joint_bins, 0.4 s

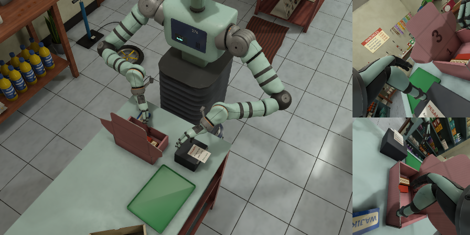R joints 46 36 -51 116 64 -86 46, 428 -35 927, 9 -7 -99, 63 78 0, 70, tips 12 -2 105, 17 81 105, 3 80 105. L joints 16 61 -28 124 36 -46 56, 472 221 954, 37 -21 -90, -85 31 -42, 75, tips 13 4 105, 18 -83 106, 3 -83 106. Torso joints 297. Base. Camera 1151 578 2180, -51 -30 -80, -53 85 2

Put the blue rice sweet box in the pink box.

126 150 127 139 158 153 60 220 128 128 128 128 128 128 128 128 128 128 128 128 128 128 128 128 235 128 128 128 128 128 128 128 128 128 128 128 128 128
